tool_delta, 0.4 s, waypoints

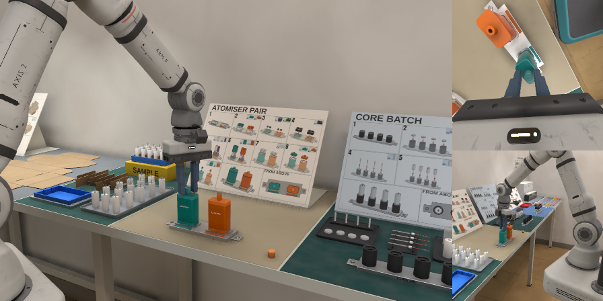R -93 304 950, 0 100 0, -86 0 -52, 23. Base. Camera 1208, 0 21 98, 100 0 0

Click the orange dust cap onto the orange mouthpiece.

R532489463500500499500 B500500500
